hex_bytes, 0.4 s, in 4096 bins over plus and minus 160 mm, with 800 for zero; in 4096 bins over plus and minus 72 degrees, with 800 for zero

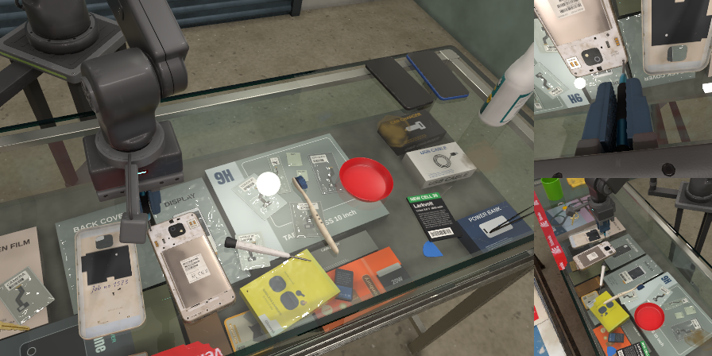R -109 449 304, 0 100 0, -93 0 -37, 10. Camera 537, 8 79 61, 99 -10 0

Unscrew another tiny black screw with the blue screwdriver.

7FC80F77A7FD803AD0FD1
